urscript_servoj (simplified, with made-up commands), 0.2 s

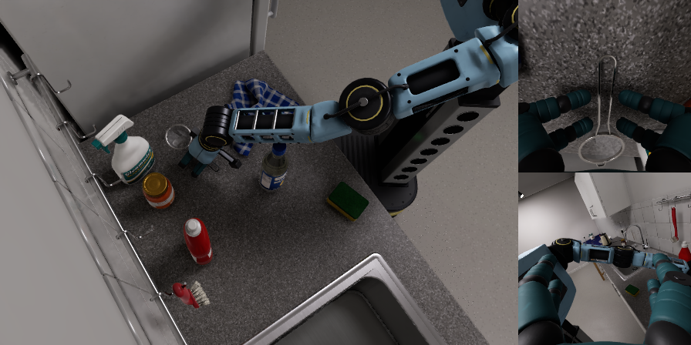R joints 39 27 -17 116 120 -77 76, 362 -16 519, -29 96 -7, 89 24 -39, 112, tips 19 -66 131, 19 66 131, -19 66 131, -19 -66 131. L joints 57 20 -72 29 -108 50 65, 630 270 5, 25 -8 -96, 53 84 7, 26, tips 19 21 109, 19 -21 109, -19 -21 109, -19 21 109. Torso joints 848. Camera 528 683 1004, -5 -35 -93, -100 -2 6
right: servoj([0.6881, 0.4639, -0.3018, 2.0304, 2.0998, -1.3443, 1.3206])
right: rq_move(0)
right: set_thumb([0.019, -0.066, 0.131])
right: set_index([0.019, 0.066, 0.131])
right: set_middle([-0.019, 0.066, 0.131])
right: set_ring([-0.019, -0.066, 0.131])
left: servoj([0.9882, 0.3453, -1.2518, 0.5115, -1.8930, 0.8792, 1.1331])
left: rq_move(195)
left: set_thumb([0.019, 0.021, 0.109])
left: set_index([0.019, -0.021, 0.109])
left: set_middle([-0.019, -0.021, 0.109])
left: set_ring([-0.019, 0.021, 0.109])
set_torso([0.848])

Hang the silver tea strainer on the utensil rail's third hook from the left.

left: rq_move(216)
left: set_thumb([0.019, 0.016, 0.109])
left: set_index([0.019, -0.017, 0.109])
left: set_middle([-0.019, -0.016, 0.109])
left: set_ring([-0.019, 0.016, 0.109])
